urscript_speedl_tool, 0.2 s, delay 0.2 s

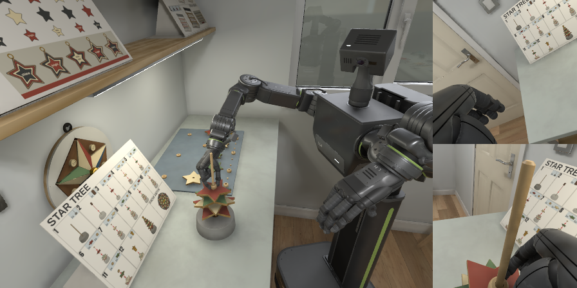R -35 525 658, 24 87 -44, -87 0 -49, 8, tips 14 25 104, 13 53 105, 6 37 53, -9 36 47, -18 35 43. L 223 359 345, 0 100 0, 99 0 15, 81, tips 13 10 103, 18 -89 104, 3 -90 105, -11 -90 102, -24 -88 86. Base. Camera 704, -2 49 87, 100 5 0

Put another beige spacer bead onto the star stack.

speedl(in_tool([0.002, 0.003, 0.000, 0.00, 0.00, 0.00]), a=5) # right
rq_move(255) # right
set_thumb([0.000, 0.000, 0.000]) # right
set_index([0.000, 0.000, 0.000]) # right
set_middle([0.000, 0.000, 0.000]) # right
set_ring([0.000, 0.000, 0.000]) # right
set_little([0.000, 0.000, 0.000]) # right
speedl(in_tool([0.000, 0.000, 0.000, 0.00, 0.00, 0.00]), a=5) # left
rq_move(0) # left
set_thumb([0.000, 0.000, 0.000]) # left
set_index([0.000, 0.000, 0.000]) # left
set_middle([0.000, 0.000, 0.000]) # left
set_ring([0.000, 0.000, 0.000]) # left
set_little([0.000, 0.000, 0.000]) # left
set_base([0.000, 0.000, 0.00])
